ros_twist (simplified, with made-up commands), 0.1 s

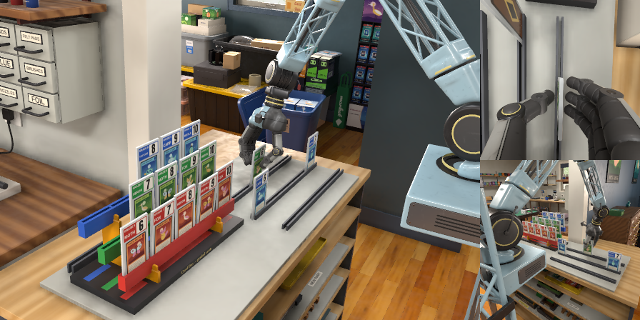R 665 -111 103, 9 28 -95, 99 -9 7, 19, tips 0 -23 176, 30 20 178, 0 20 178, -30 20 178. Base. Camera 92 1245 743, 39 -83 -40, -89 -45 5

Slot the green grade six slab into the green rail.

twist: {linear: {x: 0.003, y: 0.013, z: -0.004}, angular: {x: -0.66, y: 0.01, z: 0.00}}
gripper: {position: 0.019}
thumb: {thumb_x: 0.000, thumb_y: 0.000, thumb_z: 0.000}
index: {index_x: 0.000, index_y: 0.000, index_z: 0.000}
middle: {middle_x: 0.000, middle_y: 0.000, middle_z: 0.000}
ring: {ring_x: 0.000, ring_y: 0.000, ring_z: 0.000}
cmd_vel: {linear: {x: 0.000, y: 0.000}, angular: {z: 0.00}}
